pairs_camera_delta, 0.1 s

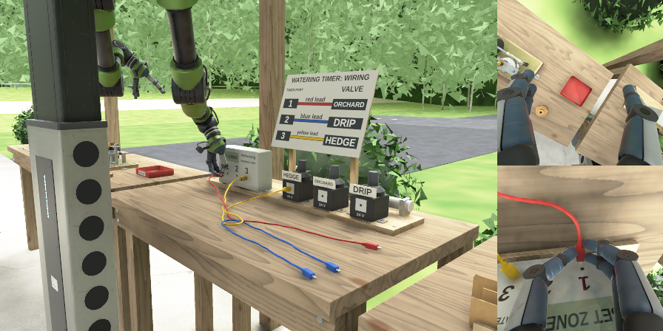R -118 28 1589, 7 94 34, -67 -21 71, 8, tips 0 -13 145, 12 13 146, -12 12 146. L -475 -346 1916, 27 80 53, 93 -7 -37, 126, tips 0 75 145, 12 -74 147, -12 -74 147. Base. Camera 373, -1 -98 -17

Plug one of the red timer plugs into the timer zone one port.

R: position x=+2 y=+0 z=+2 rotation rx=+0.2 ry=-0.4 rz=-0.5 grip=-8 thumb thumb_x=+0 thumb_y=+16 thumb_z=-7 index index_x=+0 index_y=-14 index_z=-6 middle middle_x=+0 middle_y=-14 middle_z=-6 | L: position x=+0 y=+0 z=+0 | base forward=+0 left=+0 turn_left=+0.0
